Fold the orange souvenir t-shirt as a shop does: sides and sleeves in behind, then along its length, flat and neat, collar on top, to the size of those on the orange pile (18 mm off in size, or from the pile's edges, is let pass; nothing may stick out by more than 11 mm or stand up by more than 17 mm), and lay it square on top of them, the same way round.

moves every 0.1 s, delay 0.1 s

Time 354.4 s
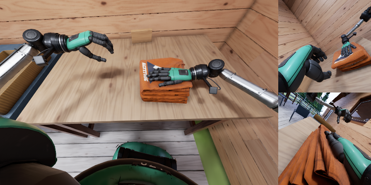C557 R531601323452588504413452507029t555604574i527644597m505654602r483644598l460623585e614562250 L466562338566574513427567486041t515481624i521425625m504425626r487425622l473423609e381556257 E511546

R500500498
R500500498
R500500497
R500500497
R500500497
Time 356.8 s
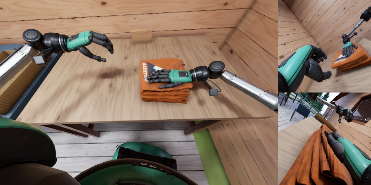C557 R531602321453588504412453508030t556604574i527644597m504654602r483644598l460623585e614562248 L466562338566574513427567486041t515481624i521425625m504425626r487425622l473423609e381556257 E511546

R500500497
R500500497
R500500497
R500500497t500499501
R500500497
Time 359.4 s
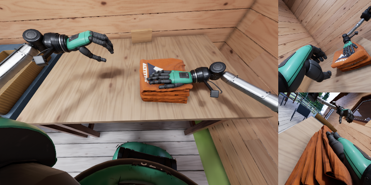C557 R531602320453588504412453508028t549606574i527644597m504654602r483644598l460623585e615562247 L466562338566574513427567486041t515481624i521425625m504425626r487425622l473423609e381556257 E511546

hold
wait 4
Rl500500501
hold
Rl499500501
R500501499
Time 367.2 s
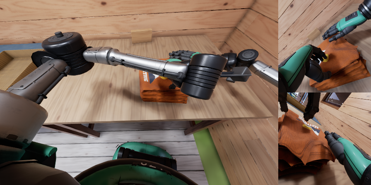C557 R556591342457587523424451542030t555604574i527643597m504654602r483644598l460623585e620555244 L531576313500598518502518402043t515482624i521424625m504424626r487424622l473422609e453540310 E511546

hold
L501502499
L500504499501500500500e500495501
L500506499e500491501
L499507499502500500500e500491501
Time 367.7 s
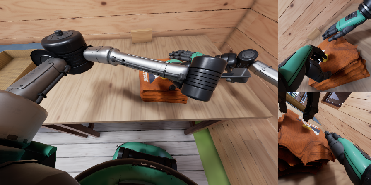C557 R556591342457587523424451542030t555604574i527643597m504654602r483644598l460623585e620555244 L531578312499598519502519402043t515482624i521424625m504424626r487424622l473422609e453538310 E511546

L500508499502500500500e501493500
L500509498502500500500e502494500
L500509499502500500500e502493500
L499510498502500500500e502494501
L500509499502500500500e503494501
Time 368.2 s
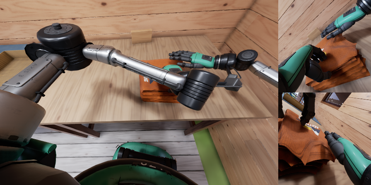C557 R556591342457587523424451542030t555604574i527643597m504654602r483644598l460623585e620555244 L531583312499597523502523403043t515482624i521424625m504424626r487424622l473422609e454535310 E511546

L500508499502500500500e503494500
L500506499e503493500
L500504499501500500500e502492500
hold
L500500500
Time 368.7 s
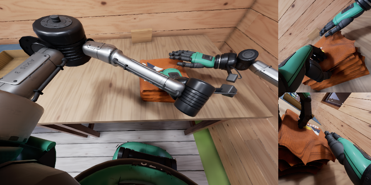C557 R556591342457587523424451542030t555604574i527643597m504654602r483644598l460623585e620555244 L531585312499597525502525403043t515482624i521424625m504424626r487424622l473422609e455532310 E511546

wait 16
L500500500t500497500i500502500m500502500r500505500l500505500
L500500501t501491499i500505499m500503499r500506500l500506500
L500501502t500497500i500502500m500502500r500504500l500504500
L499501502t501490498i500505499m500504499r500504500l500504500
L499500502501500500500t501481495i499510498m500507498r500503500
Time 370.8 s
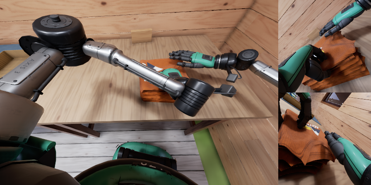C557 R556591342457587523424451542030t555604574i527643597m504654602r483644598l460623585e620555244 L531586312499597525502525403034t515477624i521427625m504426625r487429622l473427609e455532310 E511546

L500500502502500500500t503471490i499516496m500509497r500503500l500503500
L500500502503500500500t502476492i499514497m500509498r500503500l500503500
L500500501503500500500t501490497i500508499r500504500l500505500
Lt500501502i500504500m500503501r500505500l500506500
Lt499505503i500503500r500506500l500506500
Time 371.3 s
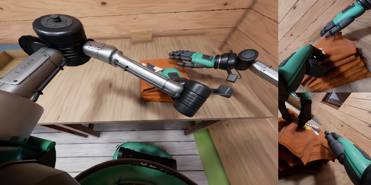C557 R556591342457587523424451542030t555604574i527643597m504654602r483644598l460623585e620555244 L531586313499596528502528404002t517455619i520438624m504437623r487434622l473433609e455532310 E511546

Lt499506503i500501500m500501501r500505500
Lt499507503r500504500l500503500
Lt499506502i500499501m500500501r500503500l500502500
Lt499505502l499502500
Lt500504501
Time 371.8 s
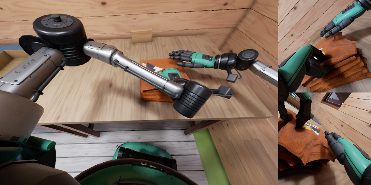C557 R556591342457587523424451542030t555604574i527643597m504654602r483644598l460623585e620555244 L531586313499596528502528404011t515464623i520439625m504437625r487441622l473439609e455532310 E511546

Lt500503501r500501500l500502500
Lr500501500
hold
Lt500501500i501499500
L500498500499500500500t500503500i501498500m500499500r500498500l499498500
L500496500498500500500t500507501i500494501m500494501r500492500l499492500
L500496499t500511501i500490501m500491501r500486500l498486500
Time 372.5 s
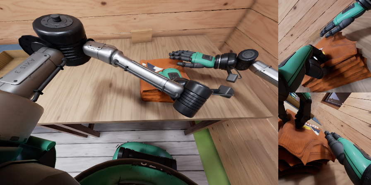C557 R556591342457587523424451542030t555604574i527643597m504654602r483644598l460623585e620555244 L531585313499596527502527404018t515469624i521436625m504436625r487440622l472438609e455532310 E511546

L500497497501500500500t500510500i500491500m500491500l499487500
L500498495502500500500t500507500i500494500r500491500l501491500
L500499495503500500500
L500500495503500500500
L500500496503500500500
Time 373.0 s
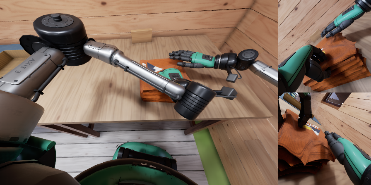C557 R556591342457587523424451542030t555604574i527643597m504654602r483644598l460623585e620555244 L531585311499595530502530405037t515479624i521427626m504427625r487426622l473425609e457532310 E511546

L500501496503500500500
L500502497504500500500
L500502498
hold
hold
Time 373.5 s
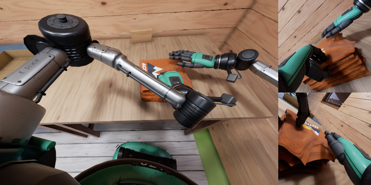C557 R556591342457587523424451542030t555604574i527643597m504654602r483644598l460623585e620555244 L531585310499594534502534406037t515480624i521427626m504427625r487426622l473425609e458532310 E511546

L500500501
L500500503
L500501504
L499501505
L499501504
L499501505
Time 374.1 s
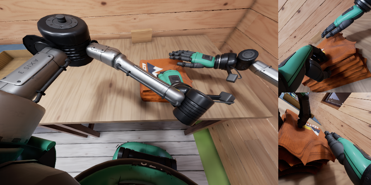C557 R556591342457587523424451542030t555604574i527643597m504654602r483644598l460623585e620555244 L531586312499594534502534406037t515479624i521427626m504427625r487426622l473425609e457532310 E511546

L500500505
L500500505
L500500504
L500500503
L500500502
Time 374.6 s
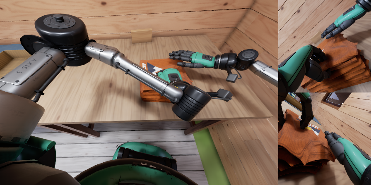C557 R556591342457587523424451542030t555604574i527643597m504654602r483644598l460623585e620555244 L531586314499594534502534406037t515479624i521427626m504427625r487426622l473425609e456532310 E511546

hold
hold
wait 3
L500500502e500496500
L500500503t500499500
L500500504
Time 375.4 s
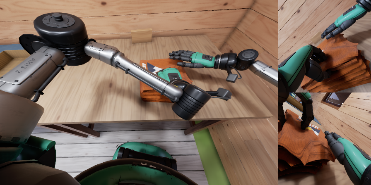C557 R556591342457587523424451542030t555604574i527643597m504654602r483644598l460623585e620555244 L531586315499594534502534406037t515479624i521427626m504427625r487426622l473425609e456531310 E511546

L499500504
L499500504
L499500504
L500500503
L500499502
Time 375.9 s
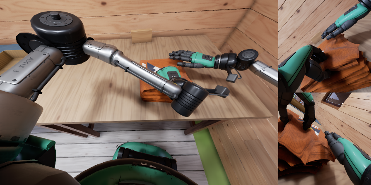C557 R556591342457587523424451542030t555604574i527643597m504654602r483644598l460623585e620555244 L531586317499594534502534406036t515479624i521427626m504427625r487426622l473425609e455531310 E511546

Lt500500501
hold
L500500500t500501500
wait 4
Lt500499500i500501500r500501500
Lt500497500i500502500r500505500l500505500
L500500499t501491498i500505499m500502499r500506500l500506500
L500501498t501484496i500508498m500504499r500506500l500506500
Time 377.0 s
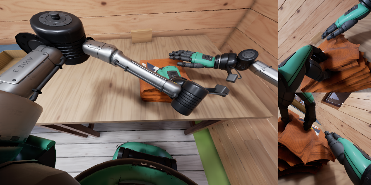C557 R556591342457587523424451542030t555604574i527643597m504654602r483644598l460623585e620555244 L531586317499594534502534406035t515478624i521429625m504427625r487429622l473427609e455531310 E511546

Lt501483496i500509498m500505499
L500501499m500504500r500502500l500502500
L500500499i500505500m500504500r500503500l500503500
Lt500495499i500505499m500504500r500503500l500504500
L500500499t500495499m500504499r500504500l500504500
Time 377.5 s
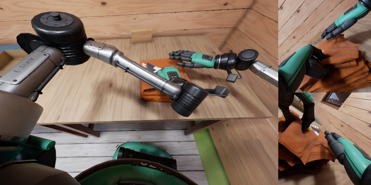C557 R556591342457587523424451542030t555604574i527643597m504654602r483644598l460623585e620555244 L531586317499594534502534406012t516462621i521437624m504433624r487435622l473433609e456531310 E511546

Lt500494499i500506499m500504500r500504500l500503500
Ll500503500
Lt500494499i499506499m500503500r500503500
Lt501493498i499507498m500504499r500503500l500503500
Lt501492497i500508498
Li500508498m501504499r500503499l500502500
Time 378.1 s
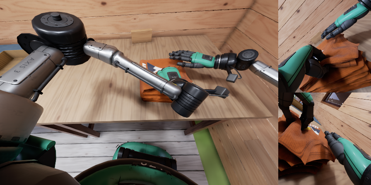C557 R556591342457587523424451542030t555604574i527643597m504654602r483644598l460623585e620555244 L531586317499594534502534406007t516461622i521439625m504438624r487440622l473439609e456531310 E511546

hold
Lt500492497l500501500
Lt500491497
Li500508498m500503499
hold
Lr501502500l499501500
L500499499501500500500i499509497m500504499
L500498498
L500497498502500500500t501490497l500501500
L500497498502500500500r500502500
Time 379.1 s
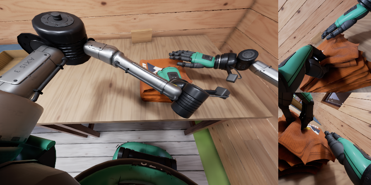C557 R556591342457587523424451542030t555604574i527643597m504654602r483644598l460623585e620555244 L531586316499593536502536407007t516461622i521439625m504439625r488442622l472441609e456531310 E511546

L500498497503500500500
L500498496503500500500
L500498496503500500500t500489496i500509497l500501500
L500499496503500500500
L500499495
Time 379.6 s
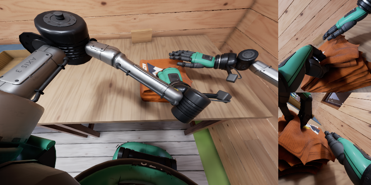C557 R556591342457587523424451542030t555604574i527643597m504654602r483644598l460623585e620555244 L531585315499592540502540408006t516461622i521439625m504439625r488443622l472442609e458531310 E511546

L500499495502500500500m500504498
L500499495502500500500
L500500495502500501500r500502499
L500500496502500501500m500504499
L500500497
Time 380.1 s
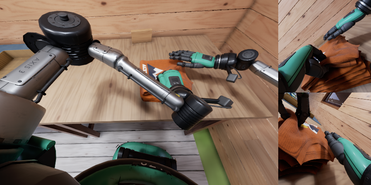C557 R556591342457587523424451542030t555604574i527643597m504654602r483644598l460623585e620555244 L531585313499590543502543410006t516461622i521439625m504440625r488443622l472443609e460531310 E511546

hold
hold
Li499510497
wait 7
R501498501499502498500
R501495503498503497500
R502493504497505496500
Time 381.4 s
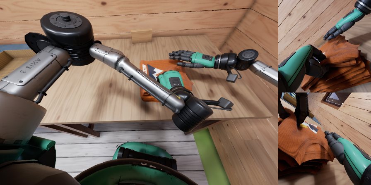C557 R556591342459588523424453544030t555604574i527643597m504654602r483644598l460623585e620554244 L531585313499590544502544410006t516461622i520440625m504440625r487444622l472443609e460531310 E511546

R502492504497506496500
R503492505496507495500
R504490506496507495500
R504490507495508494500
R504489507495509493500
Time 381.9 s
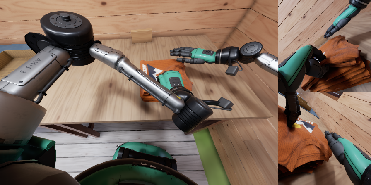C557 R558587345468592521426462555030t555604574i527643597m504654602r483644598l460623585e621548245 L531585313499590544502544410006t516461622i520440625m504440625r487444622l472443609e460531310 E511546

R503489508494509493500
R503489508493510492500
R502489509493511492500
R502488510493511492500
R502489511492511492500
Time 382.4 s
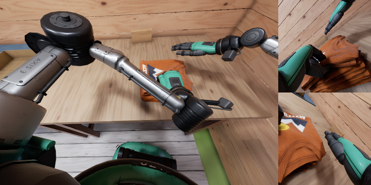C557 R560582349484598515433478571030t555604574i527643597m504654602r483644598l460623585e620541251 L531585313499590544502544410006t516461622i520440625m504440625r487444622l472443609e460531310 E511546

R502489511492512493500e492483518
R502489511491513494500
R502489511490513495500
R501490511489512495500
R501491512490512495500
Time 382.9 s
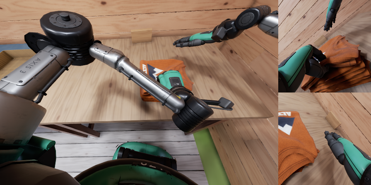C557 R562577354496600500448498586030t555604574i527643597m504654602r483644598l460623585e614534260 L531584312499590544502544410006t516461622i520440625m504440625r487444622l472443609e460531309 E511546

R501491512490511495500
R501492511490511496500
R501493510490511496500
R501493510491511496500
R501493510492510496500
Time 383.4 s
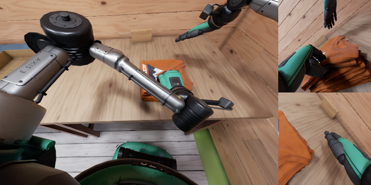C557 R563573359502598482467517593030t555604574i527643597m504654602r483644598l460623585e605529270 L531584312499590544502544410006t516461622i520440625m504440625r487444622l472443609e460531309 E511546

R501495509492509496500
R500496509492508496500
R500496508493508497500
R500496507494507497500
R500497506495506497500
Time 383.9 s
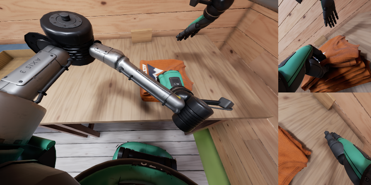C557 R563571363503595469482532593030t555604574i527643597m504654602r483644598l460623585e595526278 L531584312499590544502544410006t516461622i520440625m504440625r487444622l472443609e461531309 E511546

R500497505496505497500
R500498504497504498500
R500498502498503499500
hold
hold
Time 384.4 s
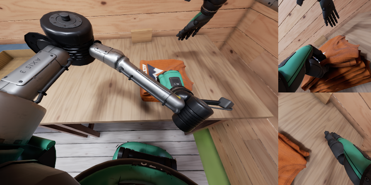C557 R563570365504593462490538592030t555604574i527643597m504654602r483644598l460623585e590525281 L531584312499590544502544410006t516461622i520440625m504440625r487444622l472443609e460531309 E511546

hold
L500499499e502496499
L500499498501500499500e503495499
L500499497502500500500e504493499
L500500496502500500500e506493499
L500499495502500500500e508490498
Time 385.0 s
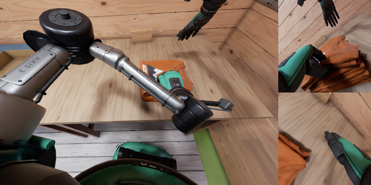C557 R563570365504593463490538592030t555604574i527643597m504654602r483644598l460623585e590525281 L531585312499589545502545411006t516461622i520440625m504440625r487444622l472443609e462529309 E511546

L500500494502500500500e508489498
L500499495e508489497
L500499496502500500500e506490498
L500499496e506492498
Le505494498
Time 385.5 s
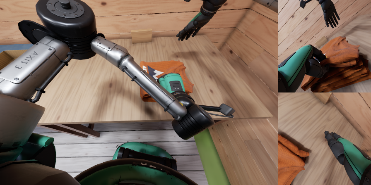C557 R563570365504593463490538592030t555604574i527643597m504654602r483644598l460623585e590525281 L531584310499588548502548412006t516461622i520439625m504440625r487444622l472443609e466524308 E511546

hold
hold
L500500499
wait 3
Rt508496503i499497504m500498502
Rt522474517i497488513m500490510r500496504l501499501
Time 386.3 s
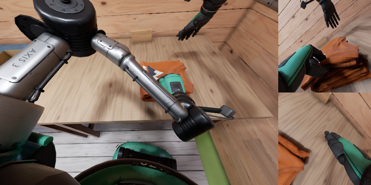C557 R563570365504593463490538592030t555604574i527643597m504654602r483644598l460623585e590525281 L531584309499588548502548412006t516461622i520439625m504440625r487444622l472443609e466523308 E511546

Rt518444535i496479519m500477517r502486512l503495506
Rt489418546i495471521m499465520r504475519l507490511
Rt444408534i497479513m499466514r504470518l510484514
Rt444434517i498483509l508489510
Rt465467502m500487502r501486506
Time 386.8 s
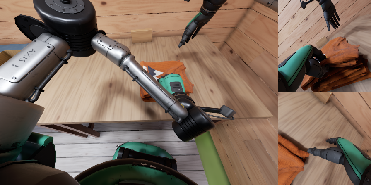C557 R563570365504593463490538592088t542511626i522613621m504615624r486616618l469610598e590525281 L531584309499588548502548412006t516461622i520439625m504440625r487444622l472443609e466523308 E511546

Rt490486497r501494502l502497502
Rt493495498
hold
Rt495501500i500497501m500498500r500497500l501498502
R497500498t498500500i500499501m500499500r500499500l500499501
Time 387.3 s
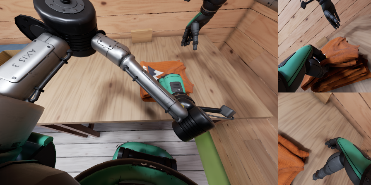C557 R563570365504593463490538592096t516489623i521606624m504606625r488607622l472604602e590525281 L531584309499588548502548412006t516461622i520439625m504440625r487444622l472443609e466523308 E511546

R493500494499500501500t500502501i500497501m500497500r500497500l500498501
R489500491m500498500r500499500
R487500489498501501500t500504501m500499500
R484501487498502501500t500504501r500498500l500499501
R482501485497502501500t500509502i500499500m500498500r500495500l500496502
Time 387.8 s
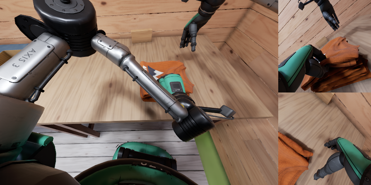C557 R559570361503592461491539591095t515492624i521600626m504604625r488604622l472602603e591525280 L531584309499588548502548412006t516461622i520439625m504440625r487444622l472443609e466523308 E511546

R481502484497501502500t500503500i500501499m500497500r500497500l500500501e504498498
R481503484497502502500t500502500i500500499m500495500r500496500l500499501
R482504485497502502500t500501499m500495500r500495500l500499500
R483504485496502502500t500503499i500502498m500495500l501496502
R485505486496502502500i500497498m500495500r500495500l500496502
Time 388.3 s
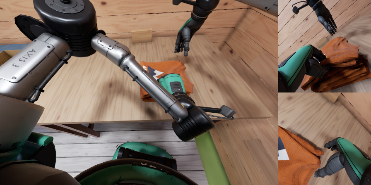C557 R549571353499590456492543590084t515497625i521595627m504598625r488597622l472599605e593525279 L531584309499588548502548412006t516461622i520439625m504440625r487444622l472443609e466523308 E511546

R487505487496502502500t500504500m500495500r500495500l500496502
R490506489496502502500t500506500i500509497m500495500r500495500l500493503
R494505491496502502500m500495500r500495500l500497501
R497506493t500502500i500506500m500499500l500497501
R499506494499501501500t500509501i500487501m500498500l500498501
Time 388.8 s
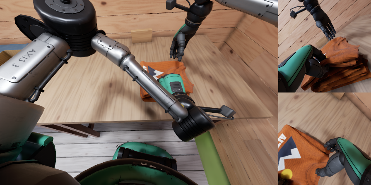C557 R544574348494587451494549587077t516504624i521602625m504591625r488590622l472592608e594527278 L531584309499588548502548412006t516461622i520439625m504440625r487444622l472443609e466523308 E511546

R500507495t499501500i500494501m500498500
R500507496i500493500
R500507497i500498499
R500507498i500498500m500499500
R500506499i500497500
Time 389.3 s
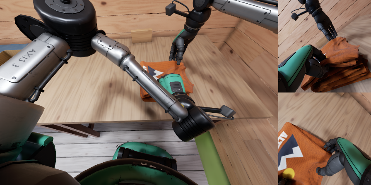C557 R544578345493586450494549587069t515506624i521591625m504589625r488589622l472591609e596529277 L531584309499588548502548412006t516461622i520439625m504440625r487444622l472443609e466523308 E511546

R500505499i500497500
R500503499
hold
hold
hold
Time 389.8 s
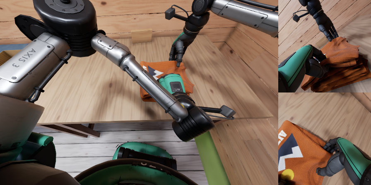C557 R544580345493587450494549587068t515506624i521588625m504588625r488589622l472591609e596530277 L531584309499588548502548412006t516461622i520439625m504440625r487444622l472443609e466523308 E511546

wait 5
R500500499
R500501499
hold
R500501499
hold
R500500498
R500500497
R500500496
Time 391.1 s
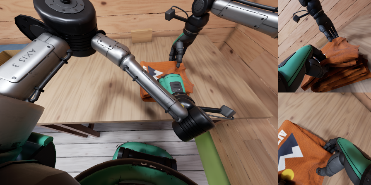C557 R544580345493587450494549587068t515506624i521588625m504588625r488589622l472591609e597530277 L531584309499588548502548412006t516461622i520439625m504440625r487444622l472443609e466523308 E511546

R499500495
R499499494
R500499494
R500499493e504496497
R500500493
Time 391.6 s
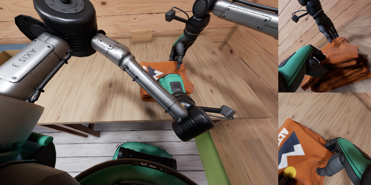C557 R544580342493587450494549587068t515506624i521588625m504588625r488589622l472591609e599530276 L531584309499588548502548412006t516461622i520439625m504440625r487444622l472443609e466523308 E511546

R500499493
R500500494
R500499495
R500500496
hold
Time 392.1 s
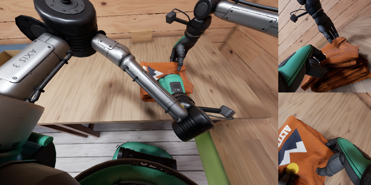C557 R544580339493587450494549587068t515506624i521588625m504588625r488589622l472591609e600529274 L531585309499588548502548412006t516461622i520439625m504440625r487444622l472443609e466523308 E511546

hold
hold
R499499498
R499499497
R500499496
R500500495
